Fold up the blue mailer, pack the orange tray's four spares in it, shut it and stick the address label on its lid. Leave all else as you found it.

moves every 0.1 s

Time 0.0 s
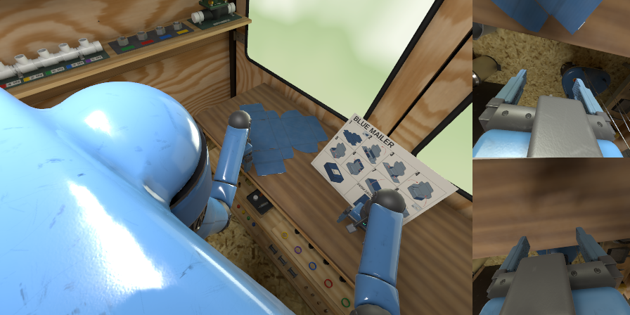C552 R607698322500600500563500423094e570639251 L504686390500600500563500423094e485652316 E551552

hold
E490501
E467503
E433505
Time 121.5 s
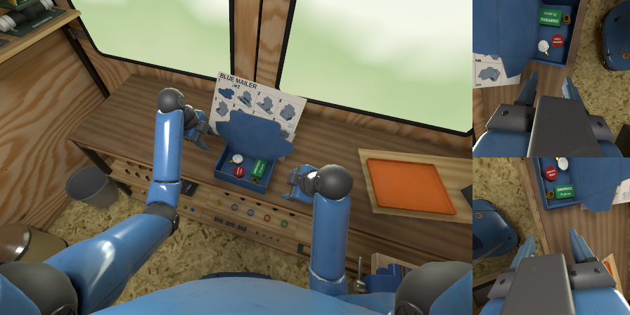C556 R544658332484590541536466587068e556657247 L476658377533593515464528411051e452642298 E500556

hold
hold
hold
hold
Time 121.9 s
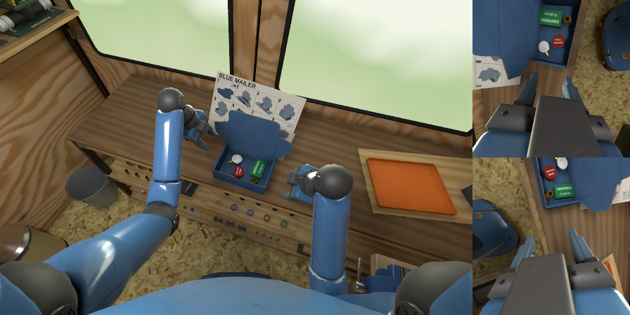C556 R543659332483590541536467587068e555656246 L475658376533593515464527411051e451642297 E500556

hold
hold
hold
R504500523499500500482 L507500526499500500500
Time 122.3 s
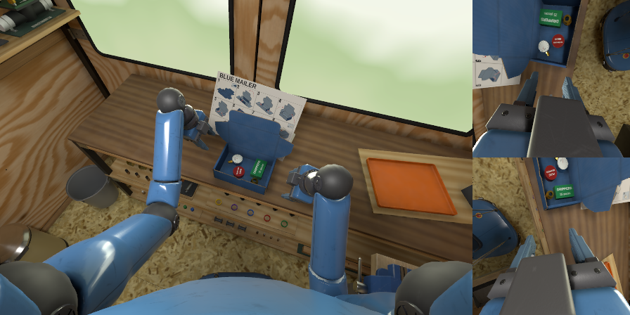C556 R543659332483590541536467587068e555656246 L475658376533593515464527411051e451642297 E500556

R507500545497500500500 L512500552
R509500555496500500500 L513500561498499501500
R510501555497500499500 L513501557
R510500553497499499500 L511499546499499500500
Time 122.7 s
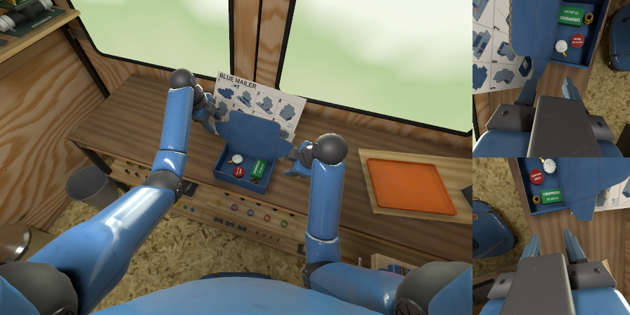C556 R547659353484592537536471589050e556654268 L481659399533594512465524410051e454626315 E500556

R509499550497499500500 L508498532
R508498546498500500500 L504497516
R507498542498500499500
R506499536
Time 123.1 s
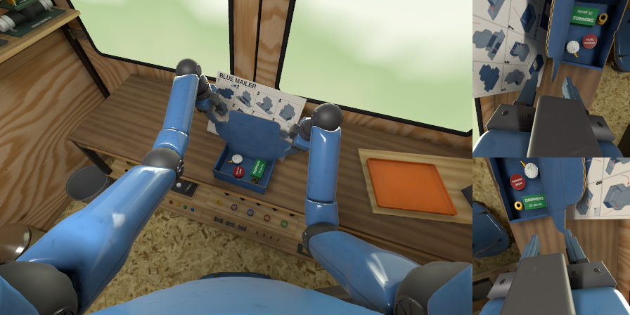C556 R550659373484593532535475590050e557647289 L483659409533594512465524409051e455617323 E500556

R505499528499500500500
R503500516 L500500501
hold
hold
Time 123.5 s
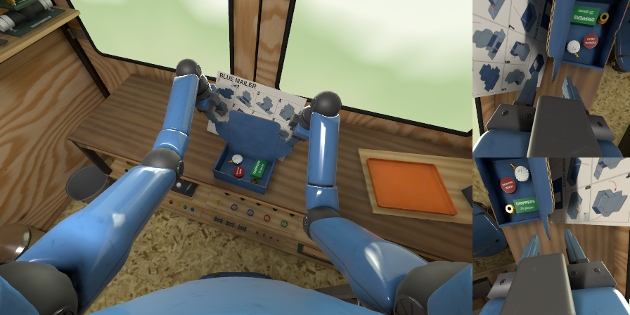C556 R552659383484594530535477591050e558644295 L483659409533594512465524409051e455617323 E500556

hold
hold
hold
hold
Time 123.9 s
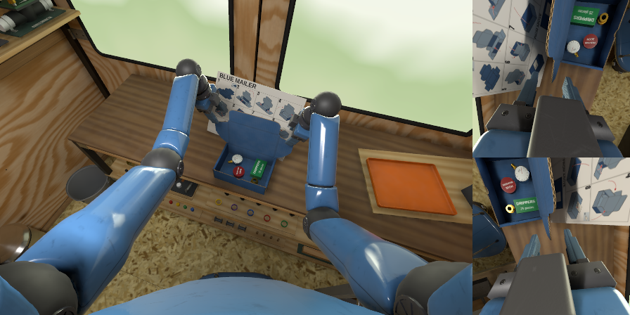C556 R552659383484594531535476591050e558644295 L483659409533594513465524409051e455617323 E500556

R499500500
hold
hold
hold
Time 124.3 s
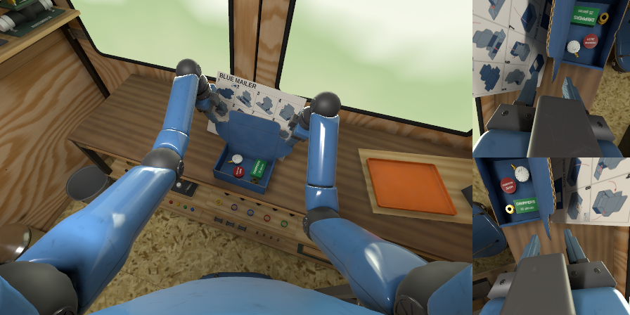C556 R551659383484594531535476591050e558644295 L483659409533594513465524409051e455617323 E500556

R500516500 L499516499
R499532500 L499532499
R499533499 L499534499
R500524499 L499524499
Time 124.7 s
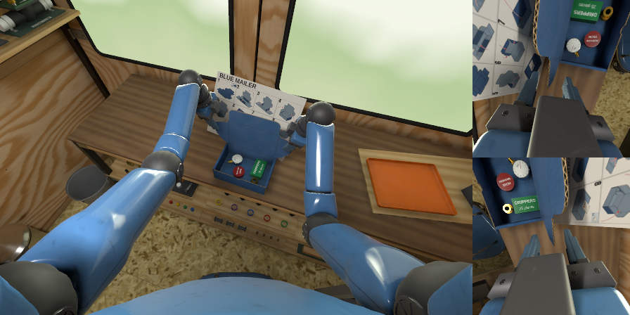C556 R551669382484594531535477591050e557646291 L483669409533594512465524409051e455618322 E500556

R500512499 L500513499
R500503499
L500499500
hold
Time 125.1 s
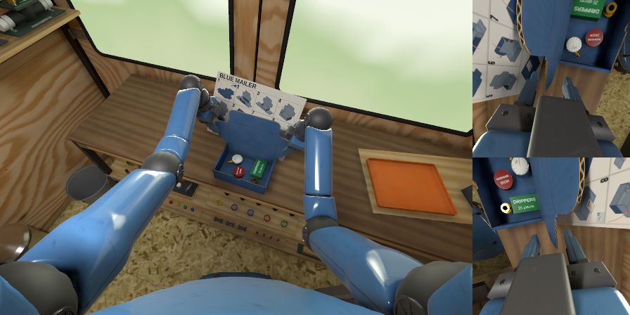C556 R551672382484594531535476591050e557647290 L482672409533594513465524409051e455619322 E500556

hold
hold
R498499496500500500460 L499500496500500500460
R496499492500500500460 L497500492500500500460
R495500491500500499460 L496500491500500500460
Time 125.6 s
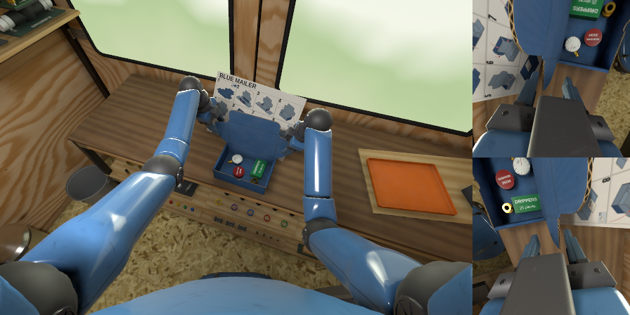C556 R550672381484594531535476591050e557647288 L482672407533594513465524409047e455621320 E500556

R496500492 L497501492500500500460
R497500493500500500464 L498501493500500500467
R498501495 L498502494500499500500
R498502495500502501500 L498501496499497500500
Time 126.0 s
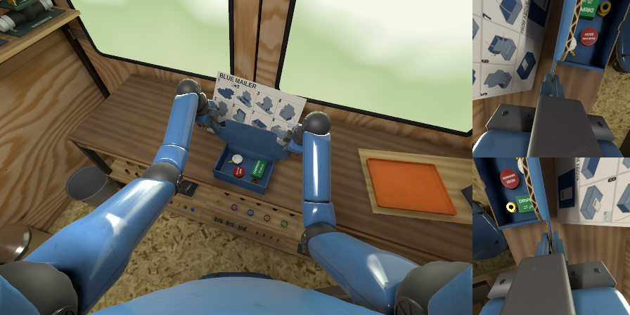C556 R549673378484594531535476591009e556649286 L481673404533594513466525409004e454625317 E500556

R498501495501507502500 L498501496499493499500
R497501494501514503500 L498502494499486497500
R496502492502521505500 L498502491499478495500
R493503490504528506500 L499503488499471493500
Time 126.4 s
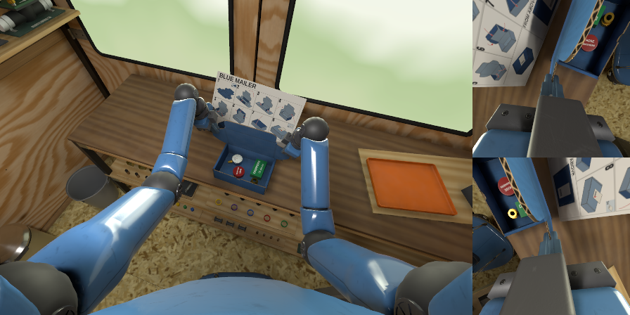C556 R548673376486593534549477584002e555651281 L480673402533593516481524405002e453630312 E500556

R491504489505533507500 L499504487499467491500
R489504490505535508500 L501504486498465491500
R488504492505535509500 L503504486498464491500
R488504493505535509500 L505504487498465490500
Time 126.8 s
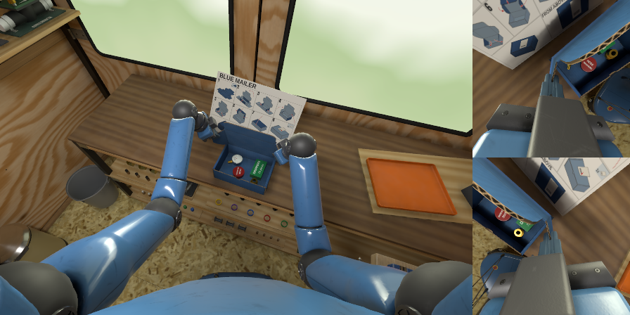C556 R544675371498588547589480541002e553654270 L480675395533588534539520410002e453642298 E500556

R487504495506535509500 L507504488498465490500
R486504496506535509500 L508504488498465489500
R486504497507534510500 L509504489499466489500
R487504498508530509500 L509504490500470489500
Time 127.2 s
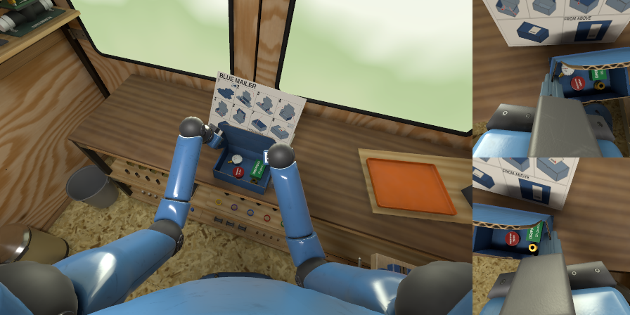C556 R539676369512584553599490495002e550655266 L483676391526584547578510438002e455648286 E500556

R488505498509526507500 L507505491502474489500
R490508496512518504500 L504508490507482489500
R492511492515510500500 L501511489511490490500
R493515489517504496500 L498515487516496491500
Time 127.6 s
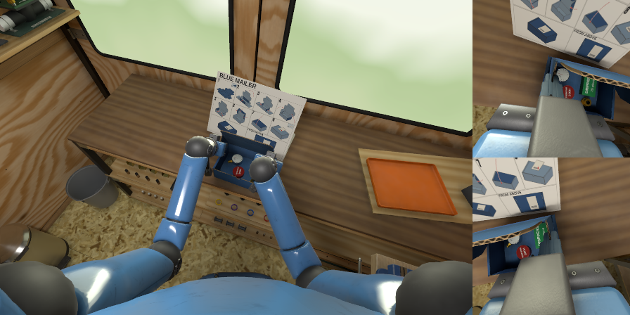C556 R534679367526573563591502460002e551656259 L485680386523574564595497469002e453653272 E500556

R494517487519501494500 L497517486519499492500
R495519488519500493500 L497518488519500493500
R496519491518499493500 L497518491519501493500
R497518493516499493500 L498518493517501494500
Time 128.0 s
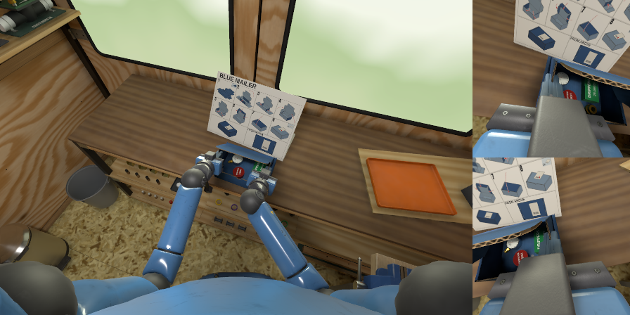C556 R532687363533549581591505459002e556657248 L484687382530549582595495469002e449656255 E500556

R497516494514498493500 L498516494515502496500
R498512496510498494500 L499511496512502498500
R498509498506498496500 L498508498508501500500
R499505499503498498500
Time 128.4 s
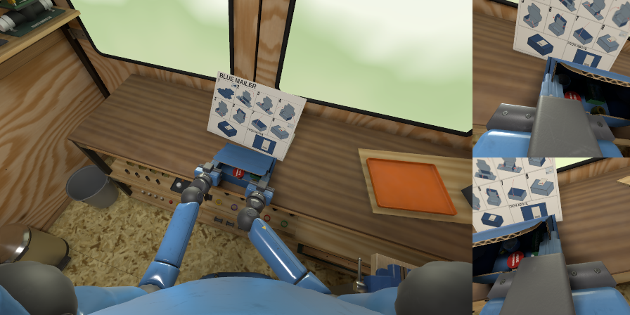C556 R532692361535532588592504462002e558656246 L483693379533531589594496467002e448656250 E500556

R499502500 L500501500501501501500
hold
hold
R499501500499500500511
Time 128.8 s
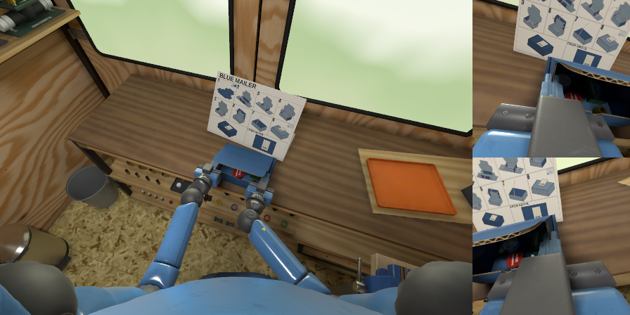C556 R532693360535531589593503463002e558656246 L482693379533530589594497467002e448656250 E500556

hold
hold
hold
hold
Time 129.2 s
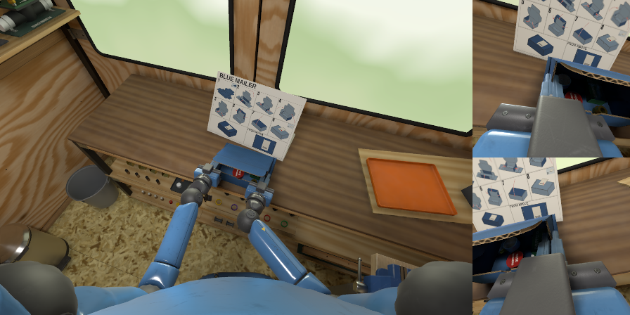C556 R531693360535531588593503462007e558656246 L482693379533530589594497466002e448657250 E500556

hold
R500499500
R498494494
R496489486
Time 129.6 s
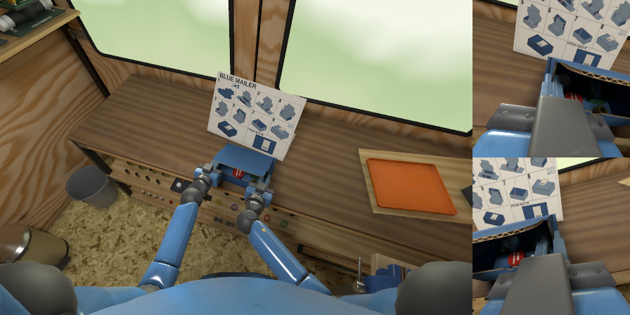C556 R531691358535531588593503463013e558656245 L482693379533531589594497466002e448656250 E500556

R493484478500501500500
R491482475
R492486480
R499491486500499500500
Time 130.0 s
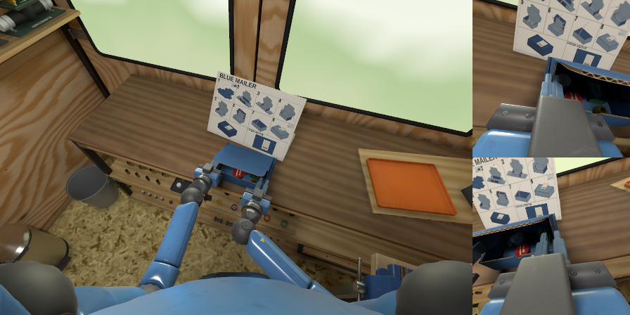C556 R528685350535531588592503462013e563656242 L483693380533531589594497466002e448656251 E500556

R521493486500492500500
R541494484499485499500
R537494491494485499500
R522494501490487499500
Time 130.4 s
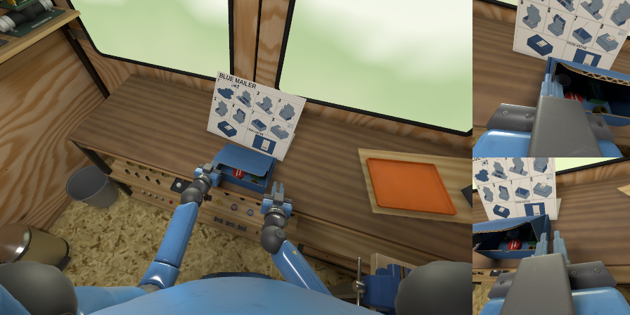C556 R540682345518537591598501480013e571652225 L482693380533531589594497466002e447657251 E500556

R513494508488488498500
R512494509488488498500
R511494511486488498500
R508493515483488497500
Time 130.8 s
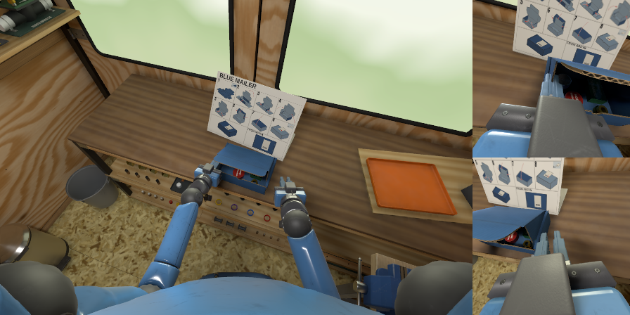C556 R546679349504555584600496498013e563652221 L483693379533531589594497466002e448656251 E500556

R504493518481487496500
R503494519480486496500
R500495525477482494500
R498497534474476490500
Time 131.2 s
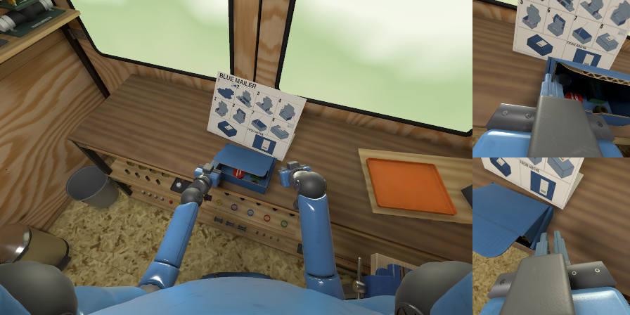C556 R547677360491579561596491526013e556656243 L483693380533531589594497466002e448657251 E500556

R492502542477472488500
R483510547486470486500
R475516550492469485500
R474519551494468485500
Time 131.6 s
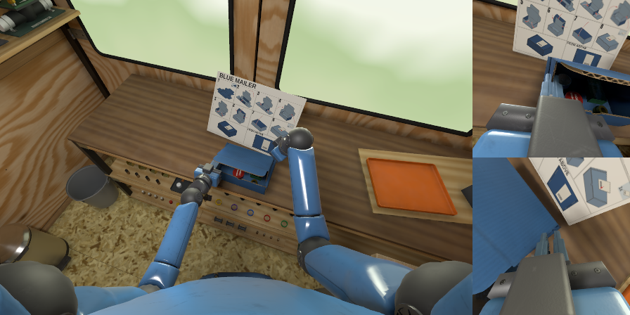C556 R540681378487591540576483563013e553652278 L482693379533531589594497466002e448656250 E500556

R473521549496470487500
R473524544497475489500
R472529536498481491500
R471536526499490495500
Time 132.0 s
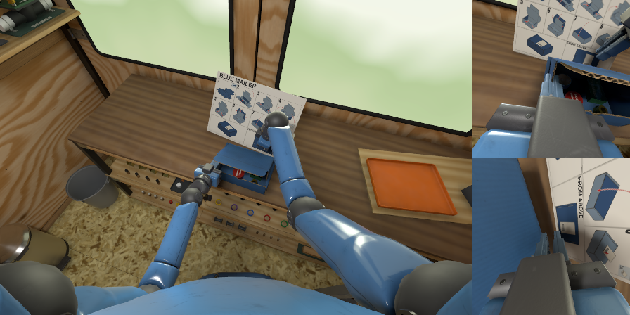C556 R527694399490595529541477589013e547640301 L483693379533531589594497466002e448656250 E500556

R475539516
R484534509
R492524504
R497512501
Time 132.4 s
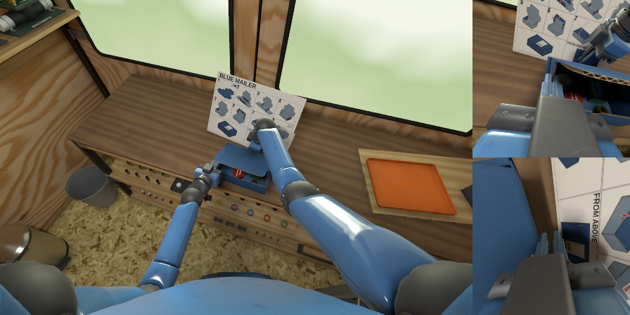C556 R521705403490595529540477589012e543633309 L483693379533531589594497466002e448657251 E500556

hold
hold
hold
R500504497501500500488 L500500501500499500511
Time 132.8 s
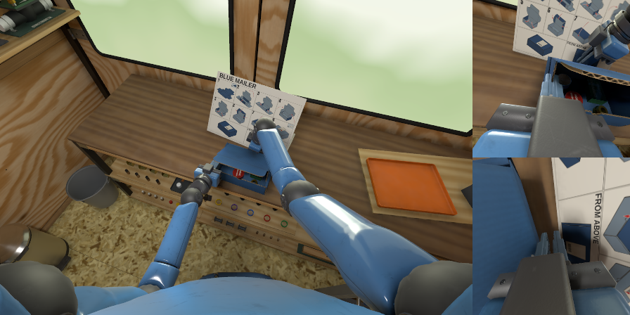C556 R521706403490595529540477589012e543632309 L483693379533531589594497466002e448656250 E500556

hold
L499500501500500500500
hold
hold
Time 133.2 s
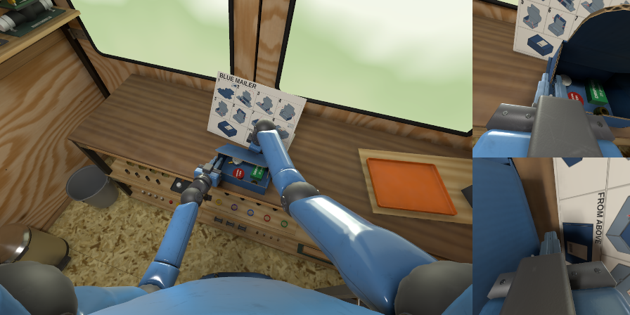C556 R521706402490595530539477589000e543633308 L482693379533531589594497466013e448656250 E500556

L500500500
L499497496
R499502498 L496491488
R498502496 L493485480500501500500
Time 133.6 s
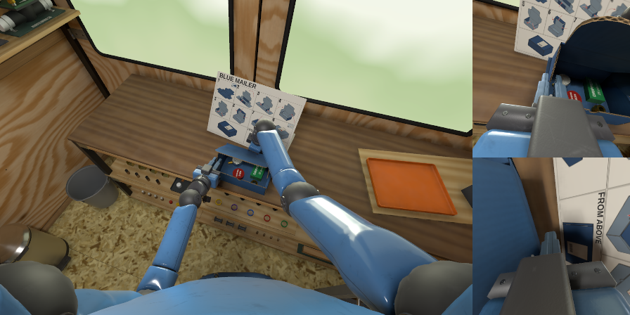C556 R520706402490595529539477589000e543633308 L481690376533531589594497466013e447657248 E500556

R498502495 L490480473
L488477470499502500500
L488476470499507501500
R499501499 L492474472498511502500
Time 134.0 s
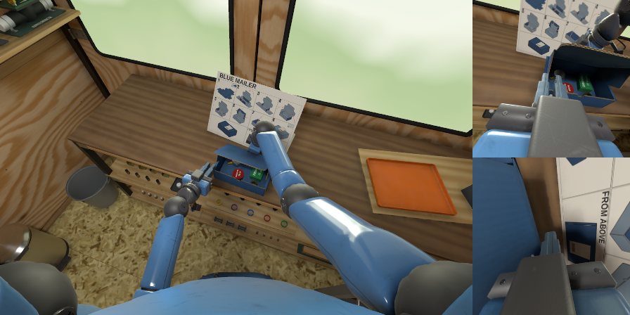C556 R520707401490595529540477589000e543634308 L476680363539533586591497459013e446655235 E500556

L500472476496513503500
L511473483494513504500
L524478492492509506500
L533481498491506507500
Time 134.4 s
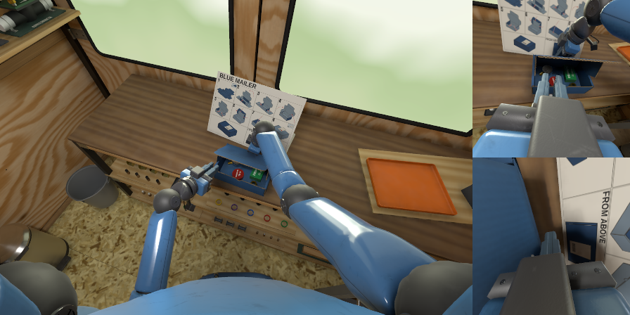C556 R520707401490595529540477589000e543634307 L483670357549545575584499446013e446655233 E500556

L536481500490505508500
L533481500490504508500
L528484499492503506500
L520488499494503504500
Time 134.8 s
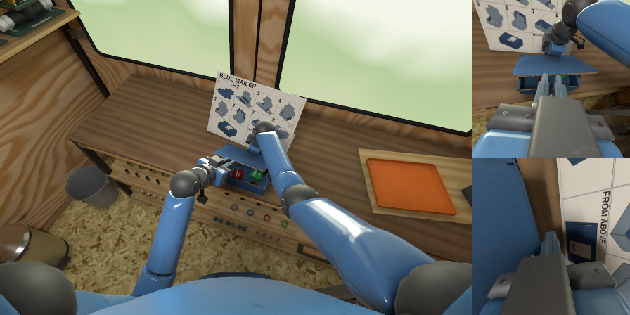C556 R520707401490595529540477589000e542634307 L496662357547559566581500442013e447656245 E500556

L510494500
hold
hold
hold
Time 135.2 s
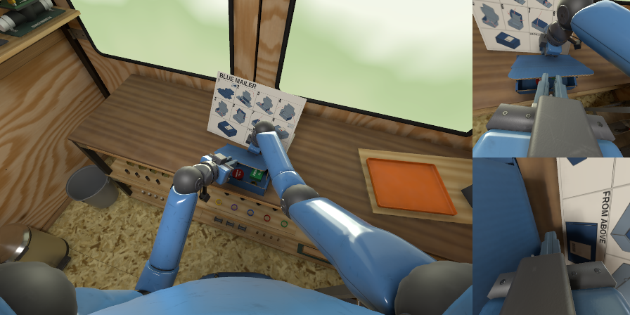C556 R520707401490595529540477589000e543634307 L498662357547560564581500441013e448657248 E500556

L501503503500500500487
L503506506
L504507508
L503507507
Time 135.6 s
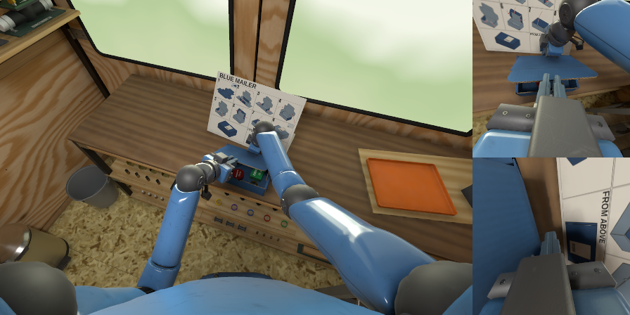C556 R520707401490595529539477589000e543634307 L499664359547560565581500441002e448657250 E500556

L501512500
L499519495
L499524493
L499527495
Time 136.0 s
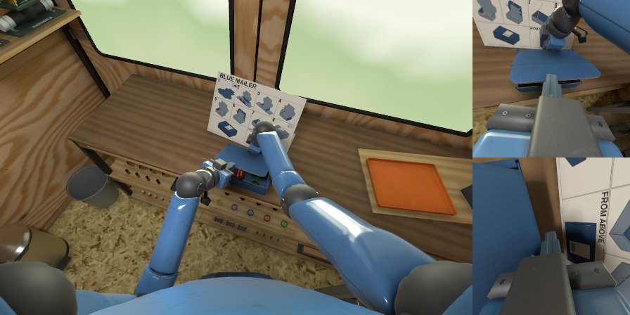C556 R520706402490595530539476589000e543634308 L497670357547560565581500441000e447657246 E500556

L500530497
L502532500
L503533504
L504530506
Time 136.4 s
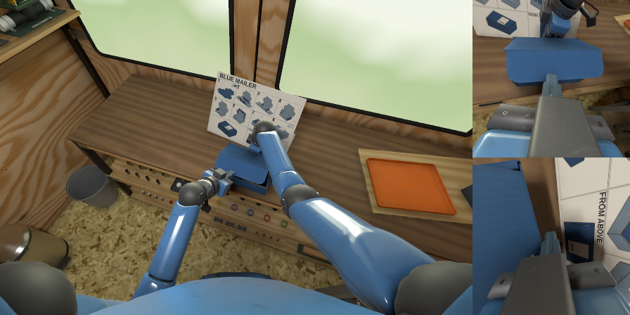C556 R520706402490595530539476589000e543634308 L497683356547560565581500441000e446656242 E500556

L505525507
L505521508
R500503499501501499500 L506518511
R500503500503501499500 L506516512
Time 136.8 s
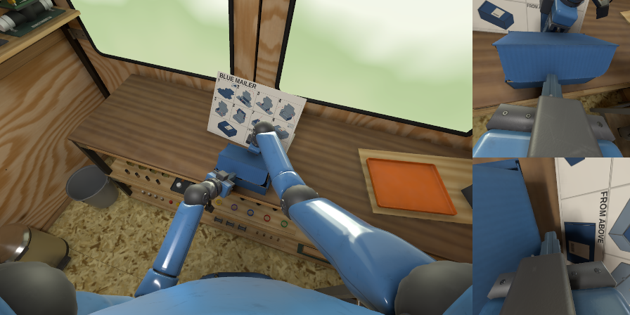C556 R520707402491595531540474588000e543634307 L499692359547560565581500441000e447656245 E500556

R500504501504501499500 L506513514
R500505501504501499500 L507509514
L505505509
R499503500
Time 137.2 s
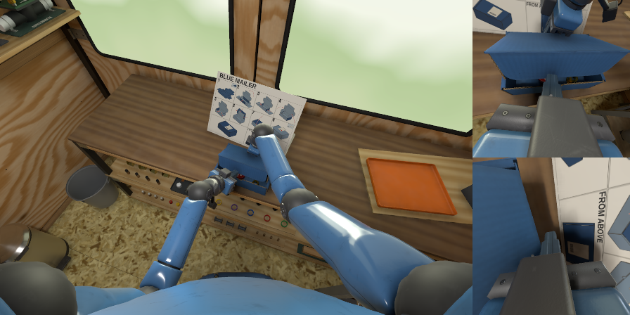C556 R520707402492593535540471587000e542636305 L500695364547560565581500441000e448657250 E500556

L501501501
hold
R500502499501501500500
R503503499502502499500 L503501499500501500500
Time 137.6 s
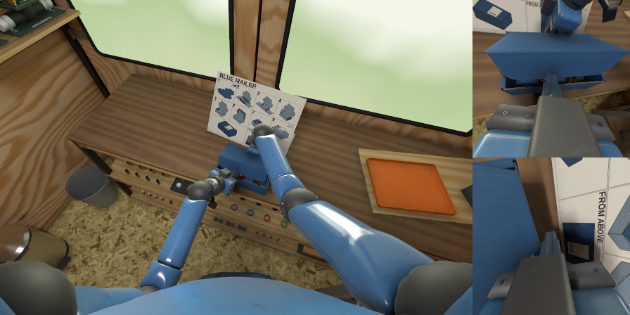C556 R520707402493593536541470586000e542636305 L500695364547560565581500441000e448657250 E500556

R507505498503503499500 L505501498500502500500
R507507500505503498500 L505501498
R505509503507502497500 L503501500
R503510504508501497500 L502501501
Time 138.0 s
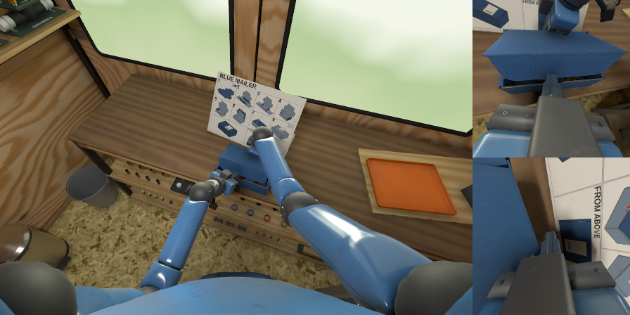C556 R523708404497591541542464583000e543637304 L502696363548560564580500440000e448657250 E500556

R502511505508502498500 L501500502
R502511505507501498500 L501500502
R501511504506501499500
L501499503
